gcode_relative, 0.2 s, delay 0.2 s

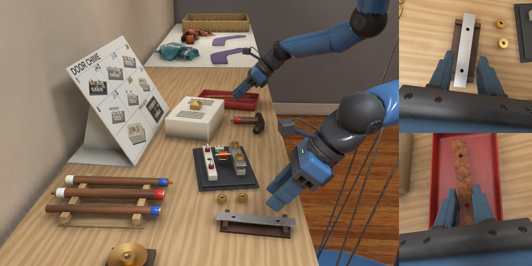R 410 -465 43, 67 -10 -73, -15 -99 0, 25. L 401 251 78, 58 -10 -81, -17 -99 0, 40. Base. Camera 545 879 509, 1 -91 -42, -100 0 -1

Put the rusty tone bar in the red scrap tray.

T1 G91 G1 X-0.1 Y0.1 Z-0.8 A0.0 B0.0 C0.0 S40.4
